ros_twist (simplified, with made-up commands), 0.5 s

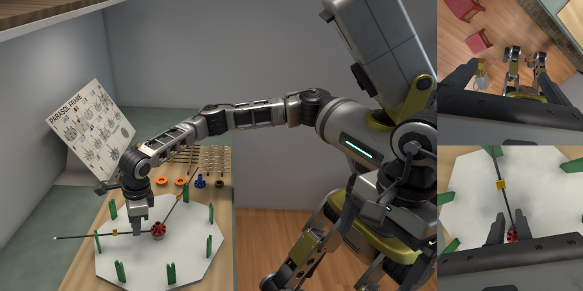R 586 -245 78, 10 -1 -99, -7 -100 1, 20. L 282 199 322, 0 0 -100, 0 -100 0, 110. Base. Camera 650 372 701, -38 -77 -52, -90 43 3

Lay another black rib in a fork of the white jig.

right_twist: {linear: {x: -0.118, y: -0.126, z: 0.112}, angular: {x: 0.03, y: 0.10, z: -0.17}}
right_gripper: {position: 0.020}
left_twist: {linear: {x: 0.000, y: 0.000, z: 0.000}, angular: {x: 0.00, y: 0.00, z: 0.00}}
left_gripper: {position: 0.110}
cmd_vel: {linear: {x: 0.000, y: 0.000}, angular: {z: 0.000}}
